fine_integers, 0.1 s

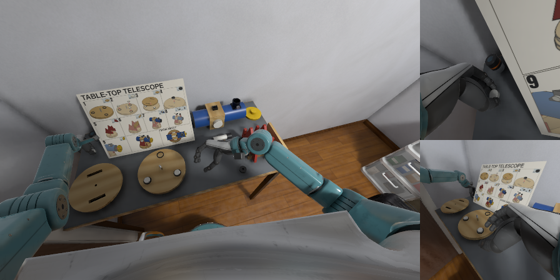R 367 -11 141, -38 59 -71, 84 54 0, 33, tips 15 23 124, 24 71 125, 6 71 125. L 566 517 15, 0 0 -100, -79 -62 0, 18, tips 15 -28 124, 24 -61 125, 6 -62 125. Base. Camera 130 -9 654, 55 -7 -83, -13 -99 0
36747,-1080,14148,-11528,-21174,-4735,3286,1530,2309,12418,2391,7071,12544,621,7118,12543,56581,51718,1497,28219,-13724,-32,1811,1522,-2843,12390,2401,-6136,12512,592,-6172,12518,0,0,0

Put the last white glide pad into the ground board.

36743,-1083,14153,-11528,-21174,-4736,3320,1532,2321,12419,2389,7079,12542,620,7099,12537,56143,51378,3215,28041,-14096,-24,330,1618,-3827,12146,2329,-5700,12376,575,-5701,12354,-19,-24,4
